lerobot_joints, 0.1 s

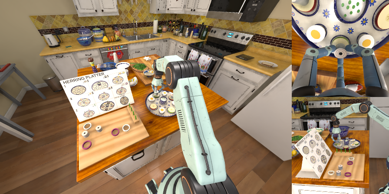R joints 20 42 66 2 64 -95, 574 -213 54, -1 -1 -100, 28 96 -1, 29, tips 0 -22 146, 20 12 146, -19 12 146. Torso joints 276. Base. Camera 45 172 616, 64 -33 -70, -47 -89 0
{"j1.pos": 20.0, "j2.pos": 42.2, "j3.pos": 66.2, "j4.pos": 2.5, "j5.pos": 64.4, "j6.pos": -94.6, "grip.pos": 21, "thumb_x.pos": 0.0, "thumb_y.pos": -22.2, "thumb_z.pos": 145.5, "index_x.pos": 20.0, "index_y.pos": 12.1, "index_z.pos": 145.8, "middle_x.pos": -19.4, "middle_y.pos": 11.5, "middle_z.pos": 145.7, "t1.pos": 276.3, "forward.pos": 0.0, "left.pos": 0.0, "turn_left.pos": 0.0}

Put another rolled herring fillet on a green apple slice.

{"j1.pos": 20.0, "j2.pos": 42.7, "j3.pos": 66.5, "j4.pos": 2.5, "j5.pos": 63.6, "j6.pos": -94.6, "grip.pos": 10, "thumb_x.pos": 0.0, "thumb_y.pos": -19.1, "thumb_z.pos": 144.2, "index_x.pos": 16.5, "index_y.pos": 9.9, "index_z.pos": 144.4, "middle_x.pos": -16.1, "middle_y.pos": 9.7, "middle_z.pos": 144.6, "t1.pos": 276.3, "forward.pos": -0.1, "left.pos": 0.1, "turn_left.pos": 0.0}
